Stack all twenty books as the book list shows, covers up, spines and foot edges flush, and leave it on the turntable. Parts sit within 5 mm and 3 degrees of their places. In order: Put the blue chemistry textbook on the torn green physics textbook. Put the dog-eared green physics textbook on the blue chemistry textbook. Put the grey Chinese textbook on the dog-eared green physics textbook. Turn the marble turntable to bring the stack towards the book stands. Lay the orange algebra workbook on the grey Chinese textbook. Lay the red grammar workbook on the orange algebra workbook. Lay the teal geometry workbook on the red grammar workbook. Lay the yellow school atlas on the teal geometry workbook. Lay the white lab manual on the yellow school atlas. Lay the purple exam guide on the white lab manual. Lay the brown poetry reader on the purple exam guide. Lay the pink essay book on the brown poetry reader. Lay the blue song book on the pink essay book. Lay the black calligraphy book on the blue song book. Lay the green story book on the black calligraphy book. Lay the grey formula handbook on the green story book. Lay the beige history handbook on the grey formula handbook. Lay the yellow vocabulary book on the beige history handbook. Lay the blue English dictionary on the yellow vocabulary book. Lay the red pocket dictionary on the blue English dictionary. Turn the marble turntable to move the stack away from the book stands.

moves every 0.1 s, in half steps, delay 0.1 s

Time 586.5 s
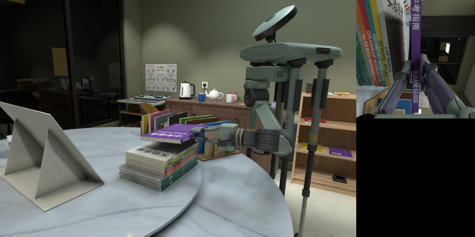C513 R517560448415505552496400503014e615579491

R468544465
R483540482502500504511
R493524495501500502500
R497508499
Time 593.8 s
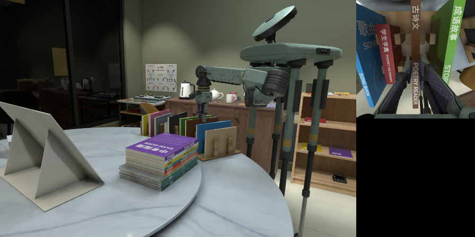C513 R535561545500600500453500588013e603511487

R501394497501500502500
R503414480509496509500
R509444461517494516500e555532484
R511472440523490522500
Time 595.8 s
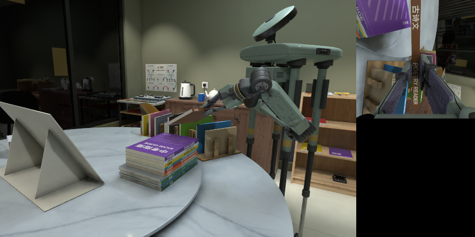C513 R531542479430548553468413537013e634565488

R470534423528490526500
R466536425528488526500
R467534431524488523500
R469532442522490520500
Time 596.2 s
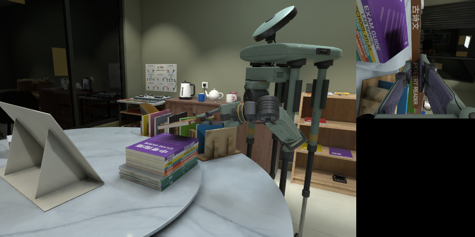C513 R525549462420523555483403516013e627575490

R474524455517494516500
R485510476510496510500
hold
R500498500
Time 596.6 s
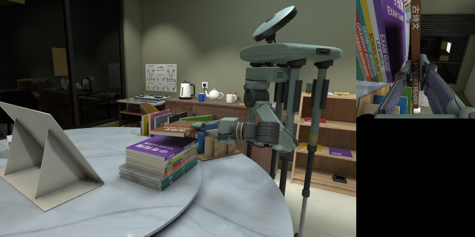C513 R519555453416507553493400503013e620579491

hold
R499500498501500502500
R488514486503500505500
R478530471504500507500
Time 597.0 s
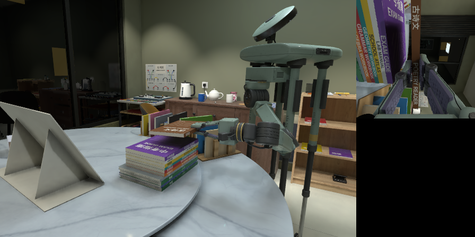C513 R519555452415507553494400503013e620579491

R468542462505500509500
R469544464503498510500
R479540477
R491534487501498502511
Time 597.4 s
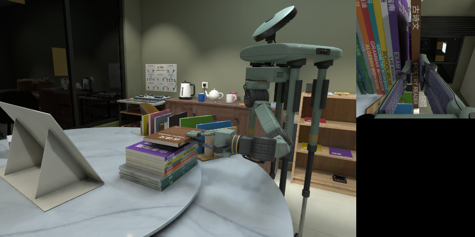C513 R514563446415501553499400501013e612577490

R497520495
hold
hold
R505502497
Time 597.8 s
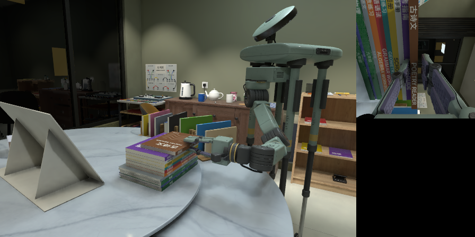C513 R513567444415500552500400500024e610577490

R527502483
R548498472499500498500
R540484476495500491500
R512472493492500486500
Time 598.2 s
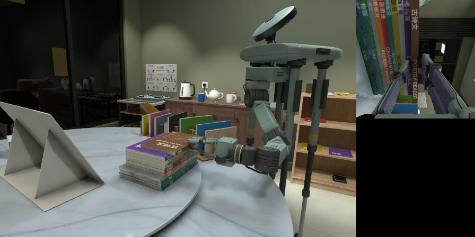C513 R518567441415501552500400501024e611576489

R489478508
R480492513497500495500
R474500514
R475498516
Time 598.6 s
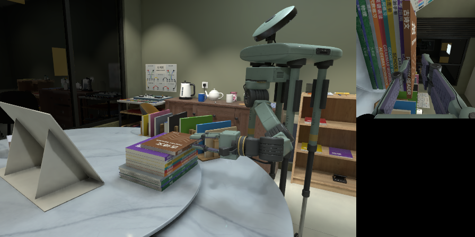C513 R518563441415508552493400504024e613573488

R476500515
R482500512
R489500508
R498498501
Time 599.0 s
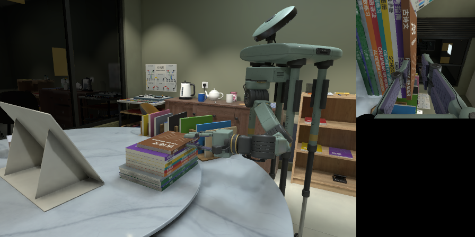C513 R513563444415509552492400504024e611574488

R518492491
R538482486497500499500
R551460506493500490500
R550444534488500482500
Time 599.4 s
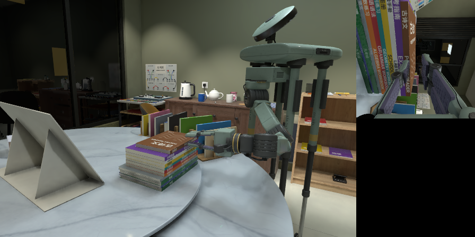C513 R516562443415509552492400505024e613573488

R549436549486500478500
R543444545489502479500
R526466527493502488500
hold
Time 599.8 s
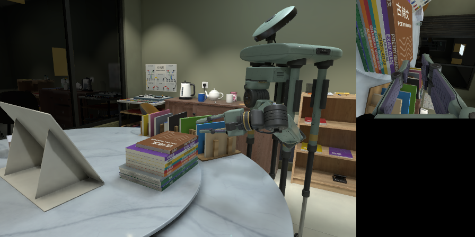C513 R526550451417525550479403513024e626570488

R501500502
hold
hold
R487500539495500491508
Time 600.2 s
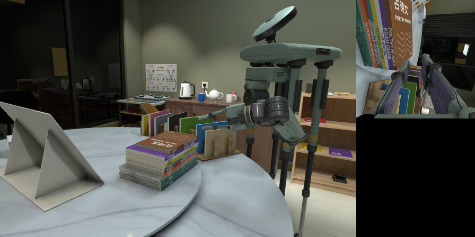C513 R527548452418527550477404515024e627569487

R473502580490500481500
R463502609485500476500
R462504611484500475500e509492500
R461504614484500475500
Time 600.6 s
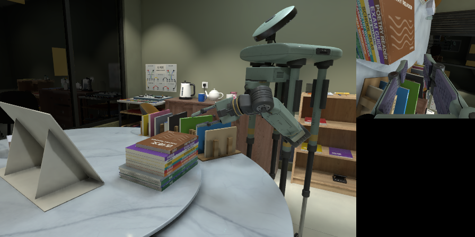C513 R520549471423544547463410523032e630569488

R460504615484500475500
R460504612486500474500
R459504613486500474500
R460504610485500476500
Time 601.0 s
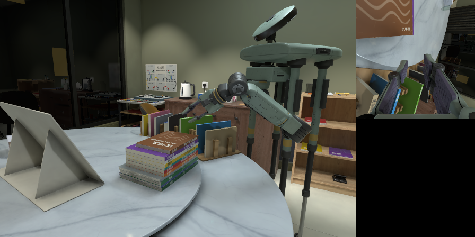C513 R512550494433562541447421532032e628560485

R460504615485500476500
R460504615486500474500
R460502610487500475500
R459502609485502476500
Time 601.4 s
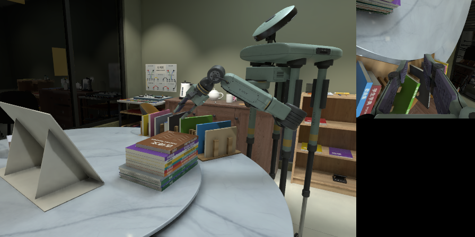C513 R505551515444575534435434539032e620549482

R459502613485502476500e398420505
R459504609485500476500e390424516
R459504609487500475500
R459502609485500476500
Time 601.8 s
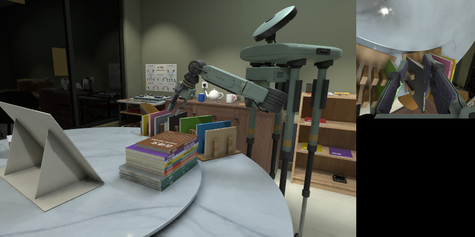C513 R496551538458587525425451545032e600532483

R458502611485500476500
R457502610486500478500
R458502611485500476500
R460502610485500476500
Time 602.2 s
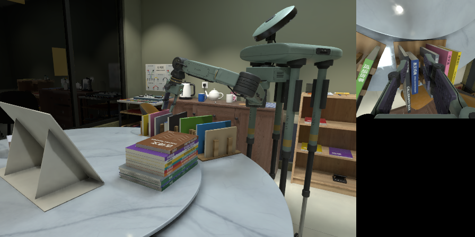C513 R487552560474595516418470549032e575516494

R457502610486498478500e385468603
R456502608486498478500
R458502604486500478500
R466500589488500482500
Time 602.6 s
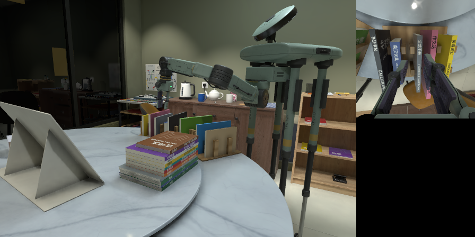C513 R478553583491599505414490551032e550509515

R473502572492500486500
R485502540496500493500
hold
hold
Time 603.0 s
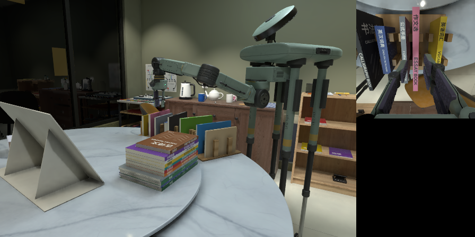C513 R473553595501600500414501551032e538507534

hold
hold
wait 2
R499502498
hold
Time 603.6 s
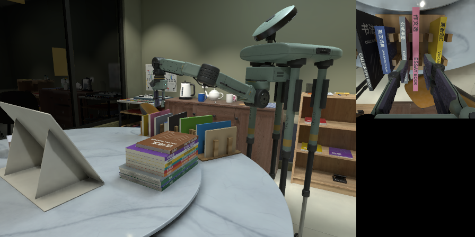C513 R473553595500600500414500551032e538507534

hold
hold
R501518502
R501536502
R500546500
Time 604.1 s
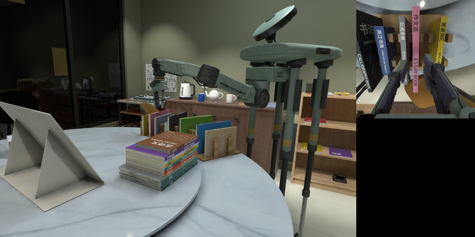C513 R474555595500600500414500551032e538508534

R500542500
R501534502
R501528502
R500514500
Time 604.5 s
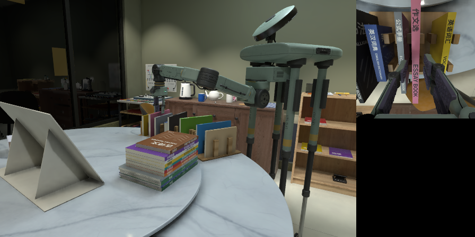C513 R474564595500600500414500551032e537512532

R500506500
hold
R500500500500500500468
hold
hold
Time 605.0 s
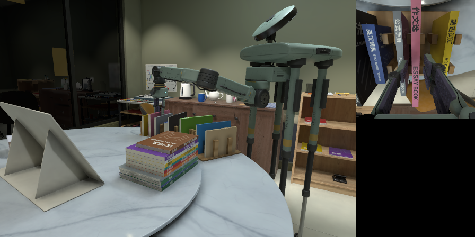C513 R474565595500600500414500551030e537512532

hold
hold
hold
hold
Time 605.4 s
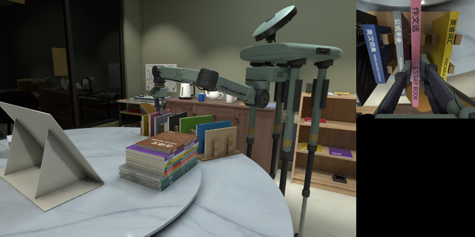C513 R474565595500600500414500551014e537512532

hold
R500478500
R500442500
R500406500
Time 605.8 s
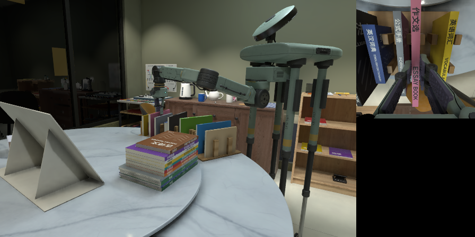C513 R474564595500600500414500551014e538512532

R500386500
R504386486501500506500
R512398464509500516500
R519416435513500525500e563478418
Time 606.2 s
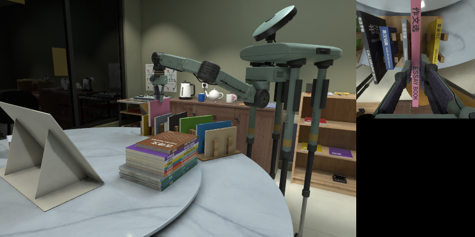C513 R474543594499600501414499551014e540502535

R522434413518500529500
R518464402520500528500
R516488391521500530500
R516504387518500529500
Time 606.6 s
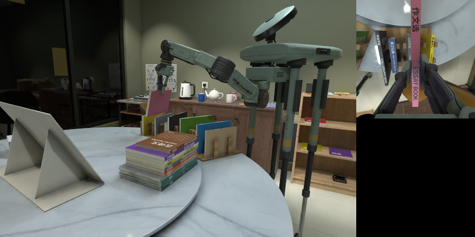C513 R478529578479597512417476550014e555501515

R515510385518500529500
R514514388517500527500
R514516388517500527500e592590426
R516518387517500527500
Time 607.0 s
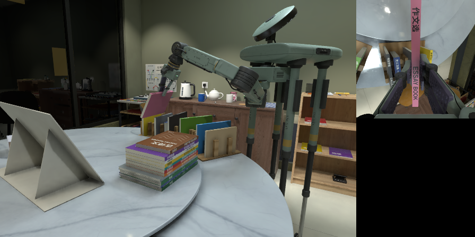C513 R481531555459588524424453545014e575513495

R519520388516500525500
R523522387516500525500
R526520388517500527500
R527520390517500527500
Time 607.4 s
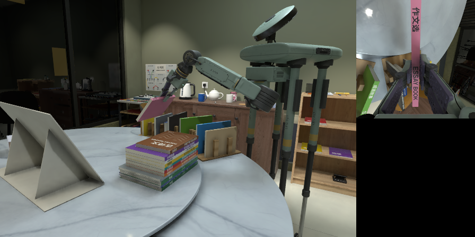C513 R485536532444575534435434539014e594533484

R531520393516500525500
R534518391516500525500
R539518391516500525500
R542518393516500525500
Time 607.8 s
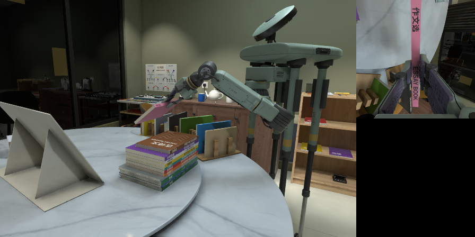C513 R491540510431559542449419531014e609552483

R546520396516500525500
R548518399513500525500
R550518398513498525500
R554516398515498524500
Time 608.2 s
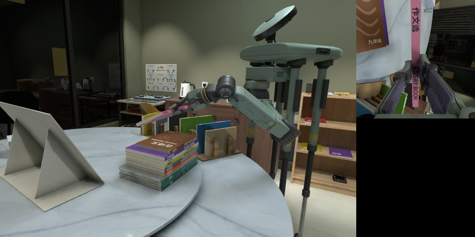C513 R500544488423541548465409521014e618568486

R557518399515500524500
R556516402515500524500
R556516406515498524500
R553514412514498522500
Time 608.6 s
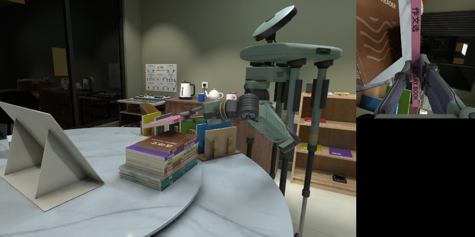C513 R512548467417523551480403512014e621576490

R543512429509500518500
R529508453507500512500
R512502480
R501498497
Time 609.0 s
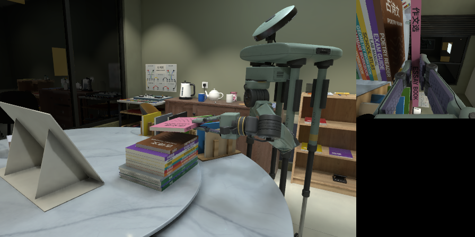C513 R521551452415508552493400504014e621577490

hold
R499498503501500502500
R490508494503500505500
R476524481505502509500
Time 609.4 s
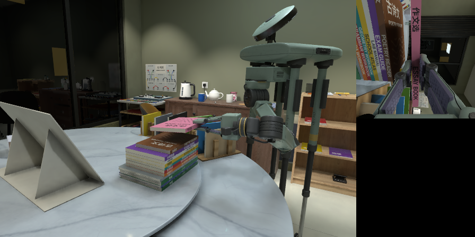C513 R521551452415508552493400504014e621577490

R464540472507502510500
R460546467507500510500
R467544472504500507500
R480540484503500505500
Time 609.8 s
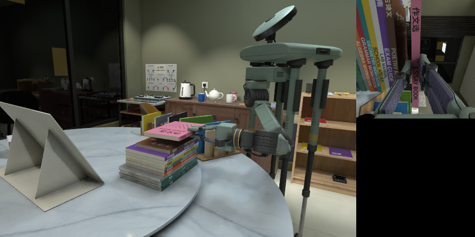C513 R515558447415501553499400500014e613577490

R493526495501500502511
R499512498
R500502500
hold
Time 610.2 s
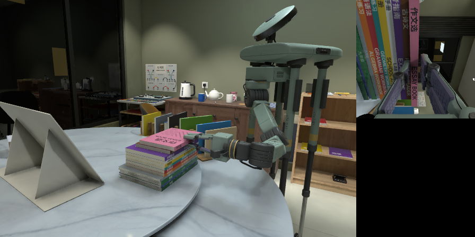C513 R513564444415499553501400500022e609576490

R512502493
R534502479
R540492474497498495500
R522476486492498489500
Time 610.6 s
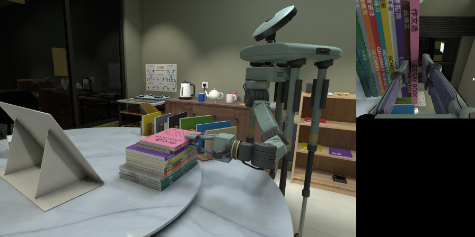C513 R515564443415499553501400499025e609576489

R494472506491500487500
R474482519
R466496521
R473500517
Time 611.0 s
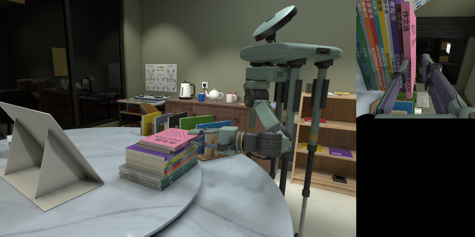C513 R516560442415508553494400504025e611572488

R483500511
R491500505
R507496496
R529490487499500498500
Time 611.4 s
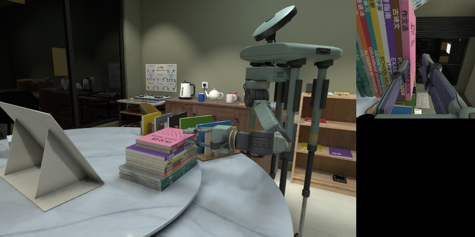C513 R512560445415507553494400504025e610573488

R547472495496500493500
R552450520491500484500
R551436543487500480500
R546438548486500478500e554486498
